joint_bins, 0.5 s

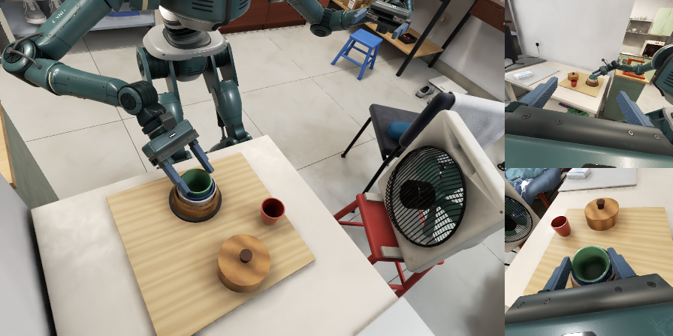R joints 13 57 -22 120 -140 48 23, 514 -258 101, 77 29 -57, 35 -94 0, 67. L joints 5 54 30 104 -45 83 -58, 390 333 325, 31 -95 -7, -95 -31 -10, 110. Torso joints 311. Base. Camera 858 -447 639, -45 46 -77, 53 83 19

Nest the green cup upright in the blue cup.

125 126 127 126 125 125 127 179 128 128 128 128 128 128 128 255 128 128 128 128
